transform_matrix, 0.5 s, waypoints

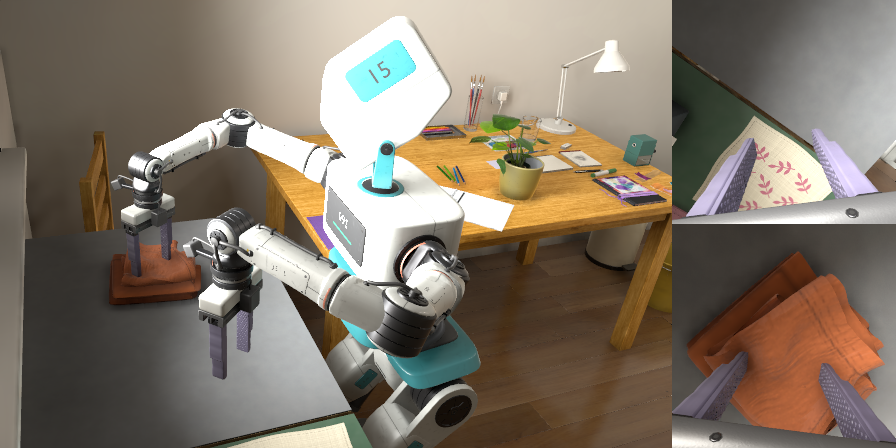R 514 -306 835, 1 0 -100, -81 -59 -1, 88. L 447 229 958, 0 0 -100, -71 -70 0, 69. Base. Camera 670 1104 1739, -36 -80 -49, -92 37 8
right matrix: 0.588 -0.809 0.006 0.514 -0.809 -0.588 0.002 -0.306 0.002 -0.006 -1.000 0.835; gripper: 0.088
left matrix: 0.701 -0.713 -0.003 0.447 -0.713 -0.701 -0.001 0.229 -0.002 0.003 -1.000 0.958; gripper: 0.069
base: 0.000 0.000 0.000

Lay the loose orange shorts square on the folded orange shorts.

right matrix: 0.617 -0.787 0.005 0.526 -0.787 -0.617 0.000 -0.299 0.003 -0.004 -1.000 0.833
left matrix: 0.701 -0.713 -0.004 0.447 -0.713 -0.701 -0.001 0.229 -0.002 0.003 -1.000 0.958
